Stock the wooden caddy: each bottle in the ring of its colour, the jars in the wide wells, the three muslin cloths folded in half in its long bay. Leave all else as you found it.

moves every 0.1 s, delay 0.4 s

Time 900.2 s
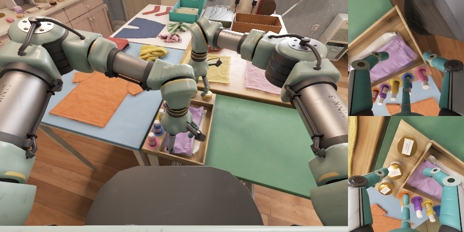C552 R526612376500600500470500404084t500450646i543525646m457525646e571547322 L505612312500600500470500404084t500550647i543475647m457475646e438537321 E500552

B490465501
B489460501
B487456501
B485452501
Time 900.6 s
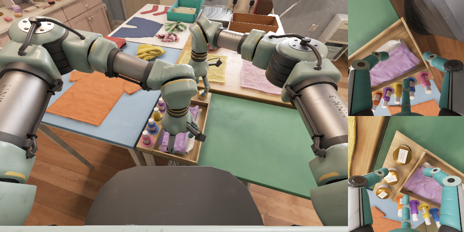C552 R526612376500600500470500404084t500450646i543525646m457525646e572546322 L505612312500600500470500404084t500550647i543475647m457475646e439537321 E500552

B484448501
B483443502
B482440502
B482437502
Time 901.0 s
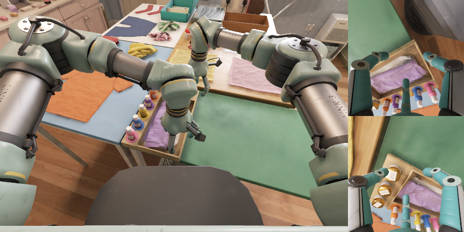C552 R526612376500600500470500404084t500450646i543525646m457525646e571546322 L505612312500600500470500404084t500550647i543475647m457475646e438537321 E500552

B481435501
B480432502
B479431502
B479429502
